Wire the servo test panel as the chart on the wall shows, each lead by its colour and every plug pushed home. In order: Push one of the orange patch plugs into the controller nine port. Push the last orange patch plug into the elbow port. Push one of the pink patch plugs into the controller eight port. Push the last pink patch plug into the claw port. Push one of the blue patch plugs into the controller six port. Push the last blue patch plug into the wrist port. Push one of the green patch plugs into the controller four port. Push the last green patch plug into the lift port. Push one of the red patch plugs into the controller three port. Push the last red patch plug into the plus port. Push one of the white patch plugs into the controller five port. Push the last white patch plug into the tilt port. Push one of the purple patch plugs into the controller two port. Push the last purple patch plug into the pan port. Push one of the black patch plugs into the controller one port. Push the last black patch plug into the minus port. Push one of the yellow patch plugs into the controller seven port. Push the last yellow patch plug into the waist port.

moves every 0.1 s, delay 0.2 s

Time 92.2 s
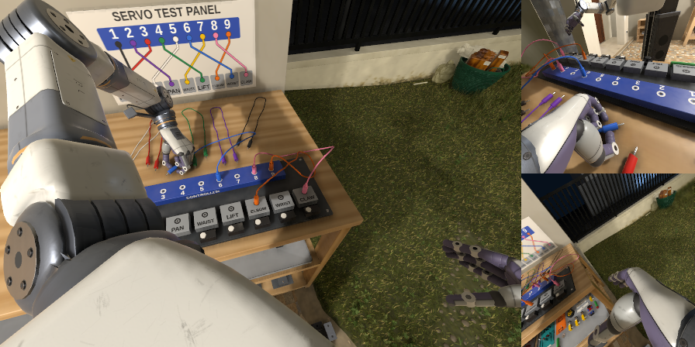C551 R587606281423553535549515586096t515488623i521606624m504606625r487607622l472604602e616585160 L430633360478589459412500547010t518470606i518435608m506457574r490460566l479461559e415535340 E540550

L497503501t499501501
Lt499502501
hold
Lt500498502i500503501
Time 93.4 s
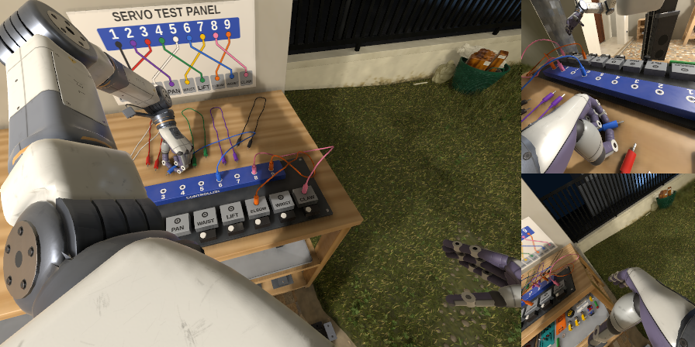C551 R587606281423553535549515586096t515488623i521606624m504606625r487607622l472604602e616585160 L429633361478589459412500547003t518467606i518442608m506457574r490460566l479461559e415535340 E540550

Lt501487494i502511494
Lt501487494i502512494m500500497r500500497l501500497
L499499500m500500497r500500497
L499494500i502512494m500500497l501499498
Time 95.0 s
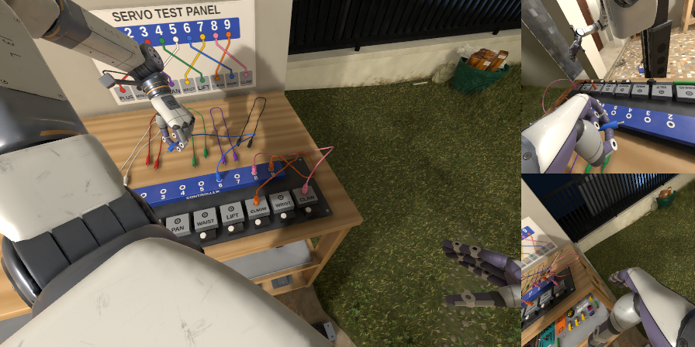C551 R587606281423553535549515586096t515488623i521606624m504606625r487607622l472604602e616585160 L441604357491596474417507555002t518466606i519443607m507455563r490457556l478458551e413510326 E540550

L501500500
L509494497503501496500
L521488492508503491500
L534485486512506486500
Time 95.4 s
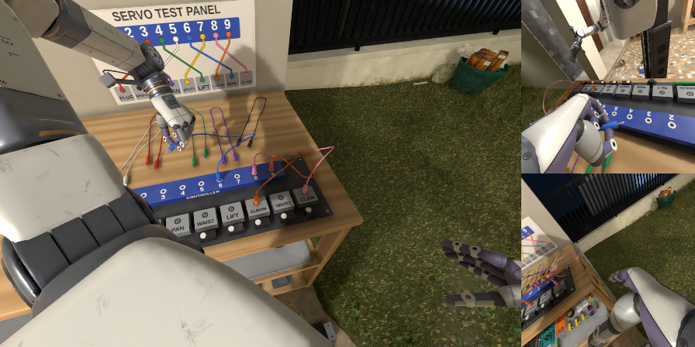C551 R587606281423553535549515586096t515488623i521606624m504606625r487607622l472604602e616585160 L441604356491596474417507555002t518466606i519443607m507455563r490457556l478458551e413509325 E540550

L543487482514507483500i500506497
L550491480516508481500t501493496i501507496
L553495480516508480500t501491495i501509495
L554497479517509479500t501490495i502510495
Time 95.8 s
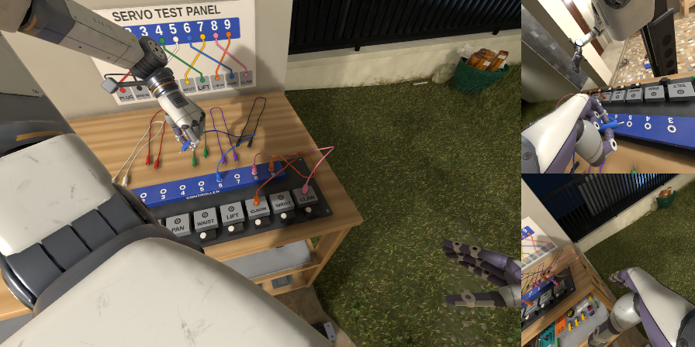C551 R587606281423553535549515586096t515488623i521606624m504606625r487607622l472604602e616585160 L457599352510599492424512564002t518466606i519443607m507455563r490457556l478458551e407506316 E540550

L554499479517509479500t501489494i502511494
L555500479517509479500t501487493i502512493
L554500480516508479500
L554501479517508479500t501486493i502513493
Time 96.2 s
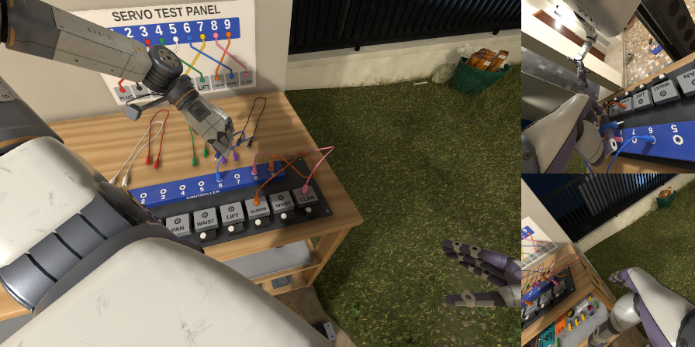C551 R587606281423553535549515586096t515488623i521606624m504606625r487607622l472604602e616585160 L481597344537592513437514576001t518465606i519444607m507455563r490457556l478458551e399513314 E540550

L553504479517509479500
L549512481516509479500
L542522485515508481500
L529531489511506486500
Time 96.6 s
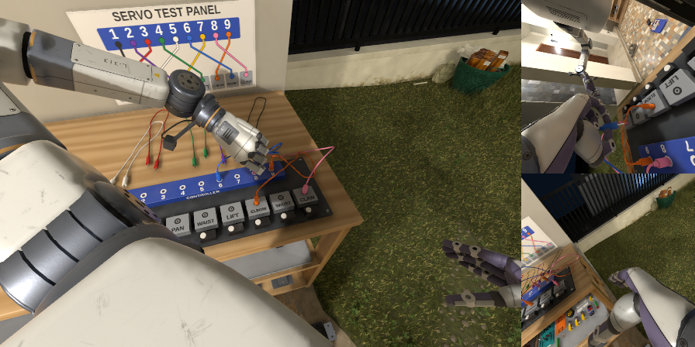C551 R587606281423553535549515586096t515488623i521606624m504606625r487607622l472604602e616585160 L505598336564572527451510587001t516465606i519444607m507455563r490457556l478458551e396531321 E540550

L516535494507503491500
L507531498504501495500
L503524499
L500515500
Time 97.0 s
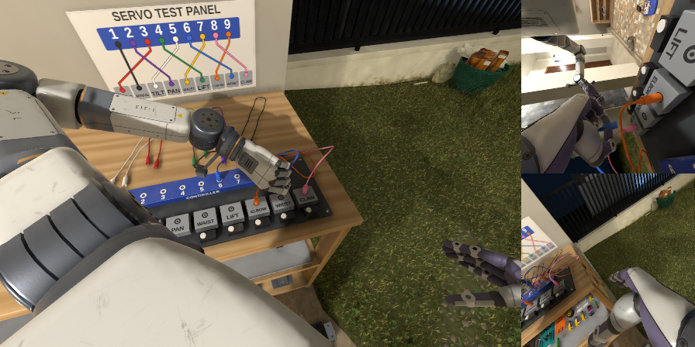C551 R587606281423553535549515586096t515488623i521606624m504606625r487607622l472604602e616585160 L516611333578554532459505591001t516465606i519444608m507455563r490457556l478458551e396553325 E540550

L499509500t502491496i502509496
L500504500t502493497i501506497
hold
L500500500i501507497
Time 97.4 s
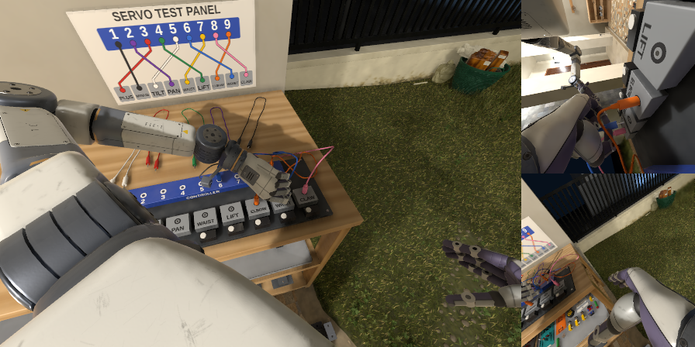C551 R587606281423553535549515586096t515488623i521606624m504606625r487607622l472604602e616585160 L516615333578554532459505591001t516466606i519444608m507455563r490457556l478458551e397557326 E540550

hold
hold
hold
L500502499
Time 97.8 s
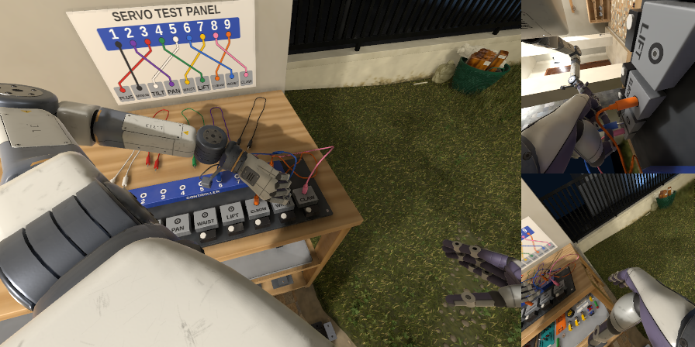C551 R587606281423553535549515586096t515488623i521606624m504606625r487607622l472604602e616585160 L516615333578554532459505591002t517466606i519444608m507455563r490457556l478458551e397557326 E540550

L501505499499500501500
L501506499
L500505500
L499505500
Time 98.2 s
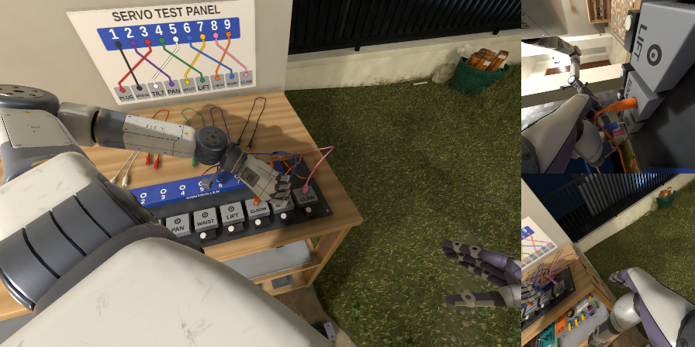C551 R587606281423553535549515586096t515488623i521606624m504606625r487607622l472604602e616585160 L516617332577555532459505591002t517466606i519444608m507455563r490457556l478458551e397559326 E540550

L499504500
L498503500
L496502500t502492496i501508495
L496502500t502490496i501509495
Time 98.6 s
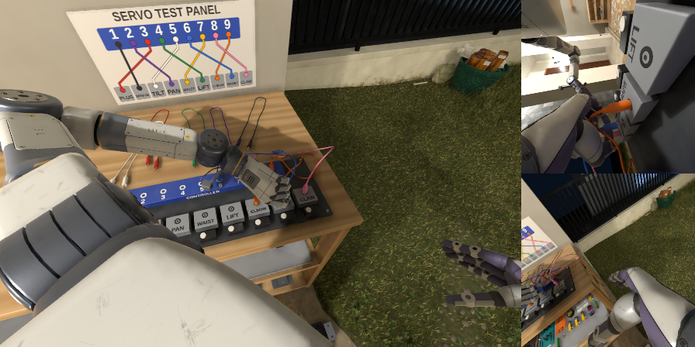C551 R587606281423553535549515586096t515488623i521606624m504606625r487607622l472604602e616585160 L516618332577555532459505591001t517466606i519444608m507455563r490457556l478458551e397560326 E540550

L497502500t502489495i502510494
L498502500t502487494i502511494
Lt502486493i502513492
Lt502485492i501514491
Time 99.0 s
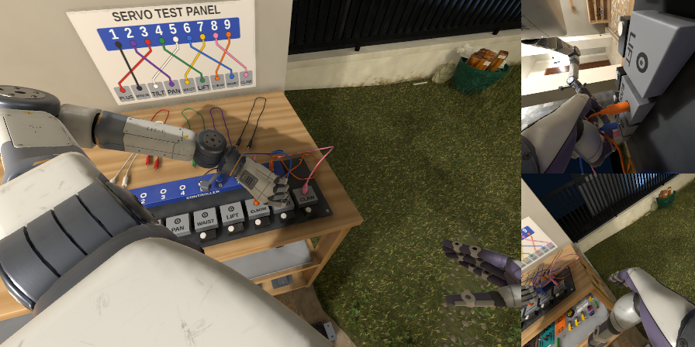C551 R587606281423553535549515586096t515488623i521606624m504606625r487607622l472604602e616585160 L515618332577555532459505591001t517465606i520443608m507455563r490457556l478458551e396558326 E540550

Lt503485492
Lt503483490i503516489
L499502501t504481489i504518488
hold
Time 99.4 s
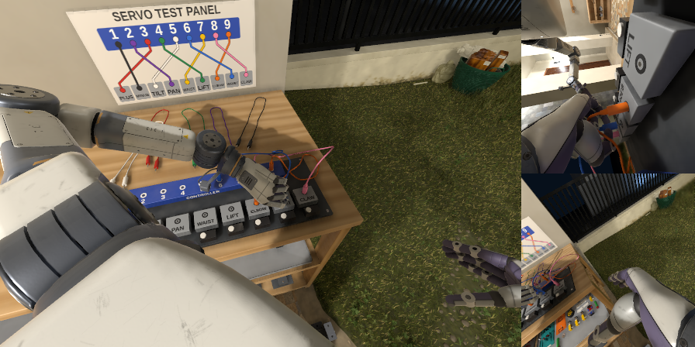C551 R587606281423553535549515586096t515488623i521606624m504606625r487607622l472604602e616585160 L515619332577555532459505591001t516465606i519443608m507455563r490457556l478458551e396558326 E540550

L498504502
L498505502
L499507502
L499506501
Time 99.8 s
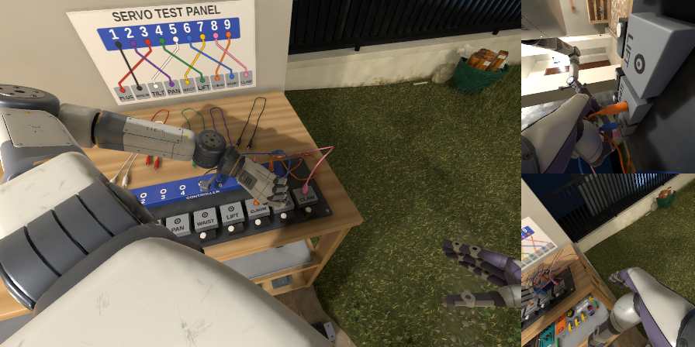C551 R587606281423553535549515586096t515488623i521606624m504606625r487607622l472604602e616585160 L514619333577555532459505591000t516465606i518443609m507455563r490457556l478458551e396558326 E540550

L498507502
L498509502
L499510502
L498510502
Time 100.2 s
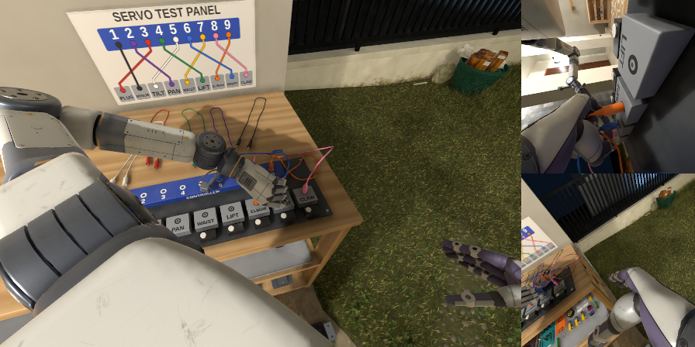C551 R587606281423553535549515586096t515488623i521606624m504606625r487607622l472604602e616586160 L514620333578554532459505591000t516464606i518443609m507455563r490457556l478458551e397560326 E540550

L499507502
hold
L498507502
hold
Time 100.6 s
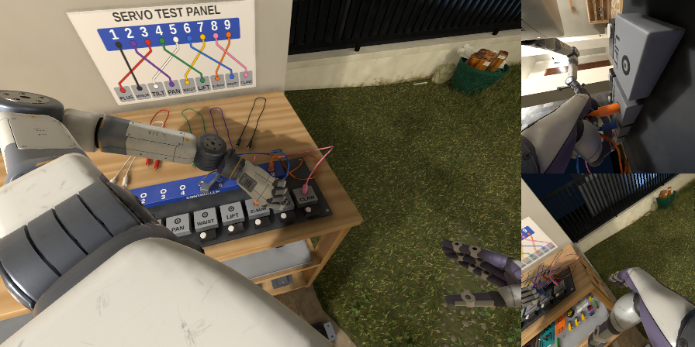C551 R587606281423553535549515586096t515488623i521606624m504606625r487607622l472604602e616586161 L514622333578554532459505591000t515464606i518443609m507455563r490457556l478458551e397561326 E540550

L499503501
L499500501
hold
hold
hold
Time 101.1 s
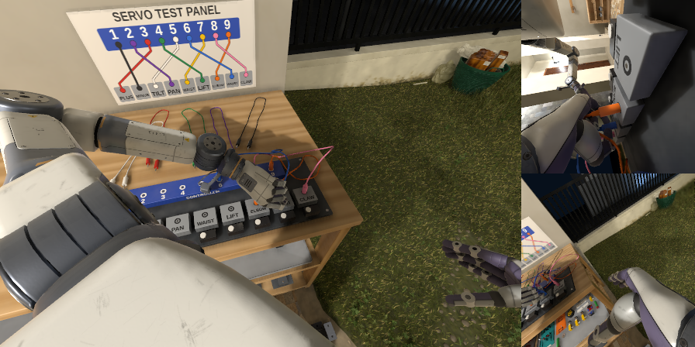C551 R587606281423553535549515586096t515488623i521606624m504606625r487607622l472604602e616585160 L514621333577555531459505591000t516464606i518443609m507455563r490457556l478458551e396560325 E540550

L499501500t504484490i504517489m500500501r500500501l500500501
Lt503492495i502507494m500501505r500500503
Lt502503499i500496498m500502508r500502507l500501504
Lt501506500i499492499m500500506r500503508l501502505
Lt501508501i499492500m500500506r500502506
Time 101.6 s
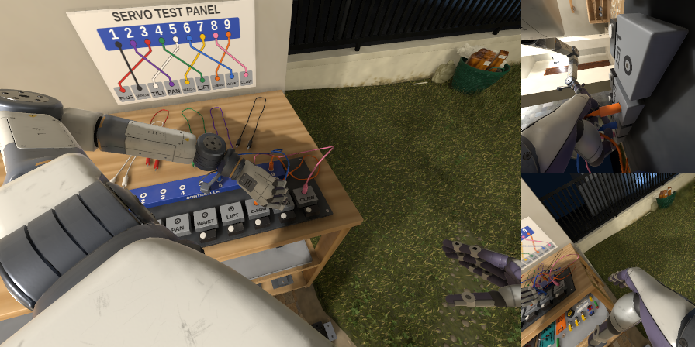C551 R587606281423553535549515586096t515488623i521606624m504606625r487607622l472604602e616585160 L514621333577555532459505591001t517465606i519442608m507456567r490458559l478458553e396560325 E540550

L500500500m500500505r500501503
Lt500504501i500499500r500500502l500500502
hold
L498499499l500500502
